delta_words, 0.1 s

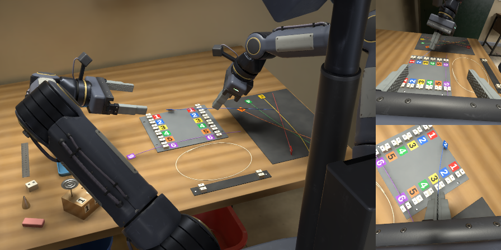R 74 749 1249, -48 86 17, 15 -11 98, 0. L -139 667 1142, 89 31 33, 35 0 -94, 110. Base. Camera 807, -1 55 84, 100 1 0

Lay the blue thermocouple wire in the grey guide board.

R left 55 down 2 near 7 tipaway 1 ccw 13 tipleft 2 open 4 L right 0 B500500500
